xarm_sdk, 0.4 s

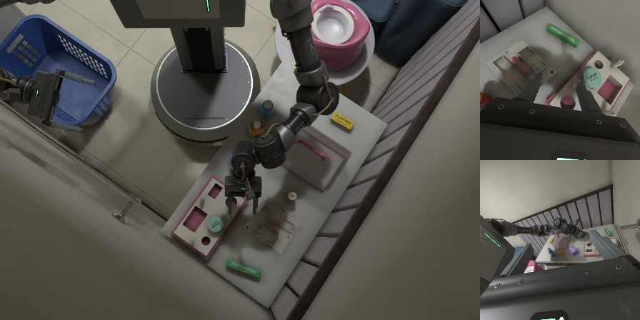R 412 -230 431, 25 96 -13, 95 -27 -18, 110. L 655 165 95, 69 -3 -72, -4 -100 0, 66. Base. Camera 730 144 1445, -17 1 -99, 1 100 1
right.set_servo_cartesian([412.0, -229.8, 430.7, -125.4, -77.4, 19.8])
right.set_gripper_position(850)
left.set_servo_cartesian([654.5, 165.0, 94.6, 179.7, -43.6, -1.9])
left.set_gripper_position(510)
base.move(0.0, 0.0, 0.0)

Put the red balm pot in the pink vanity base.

right.set_servo_cartesian([412.1, -230.0, 430.6, -125.4, -77.4, 19.8])
left.set_servo_cartesian([638.0, 204.8, 94.8, 179.9, -44.1, 15.9])
base.move(-0.1, 0.0, 0.0)
